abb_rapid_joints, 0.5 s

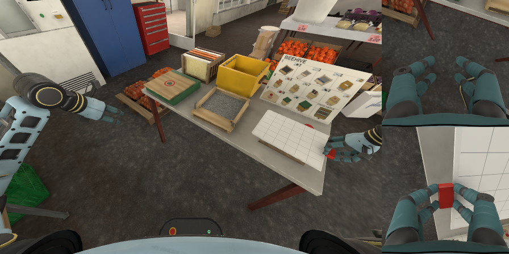R joints 3 76 2 66 85 -86 -72, 399 -619 850, 12 13 -98, 65 74 18, 22, tips 19 -18 129, 19 20 131, -19 20 131, -19 -18 130. L joints 22 60 -4 121 68 -91 102, 491 309 987, 48 -17 -86, -34 -94 0, 36, tips 19 26 131, 19 -26 131, -19 -26 131, -19 26 131. Torso joints 655. Base. Head 0 50. Camera 130 -2 1351, 64 0 -77, 0 -100 0
T_ROB_R: MoveAbsJ [3.1,75.8,2.4,66.5,84.7,-85.8,-72.5], vmax, fine, tool0;
T_ROB_R: g_MoveTo 21.8;
T_ROB_R: Set_thumb [18.6,-17.6,129.4];
T_ROB_R: Set_index [18.6,20.4,130.9];
T_ROB_R: Set_middle [-18.6,20.5,131.0];
T_ROB_R: Set_ring [-18.6,-17.7,130.3];
T_ROB_L: MoveAbsJ [22.1,60.2,-3.6,121.2,67.7,-90.9,101.8], vmax, fine, tool0;
T_ROB_L: g_MoveTo 36.0;
T_ROB_L: Set_thumb [18.6,26.1,131.3];
T_ROB_L: Set_index [18.6,-26.1,131.4];
T_ROB_L: Set_middle [-18.6,-26.2,131.2];
T_ROB_L: Set_ring [-18.6,26.2,131.2];
Set_torso [655.1];
Set_base [0.0,0.0,0.0];
Set_head [0.0,50.0];

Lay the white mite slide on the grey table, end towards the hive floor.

T_ROB_R: MoveAbsJ [-22.7,66.5,30.0,104.5,75.8,-90.4,-30.5], vmax, fine, tool0;
T_ROB_R: g_MoveTo 7.0;
T_ROB_R: Set_thumb [18.6,17.7,107.6];
T_ROB_R: Set_index [18.6,-30.6,88.0];
T_ROB_R: Set_middle [-18.6,-30.5,87.0];
T_ROB_R: Set_ring [-18.6,30.3,89.3];
T_ROB_L: MoveAbsJ [21.8,60.2,-3.5,121.2,67.6,-90.7,101.8], vmax, fine, tool0;
T_ROB_L: g_MoveTo 36.1;
T_ROB_L: Set_thumb [18.6,25.6,131.3];
T_ROB_L: Set_index [18.6,-26.0,131.5];
T_ROB_L: Set_middle [-18.6,-26.0,131.5];
T_ROB_L: Set_ring [-18.6,26.0,131.5];
Set_torso [656.2];
Set_base [0.1,0.0,0.0];
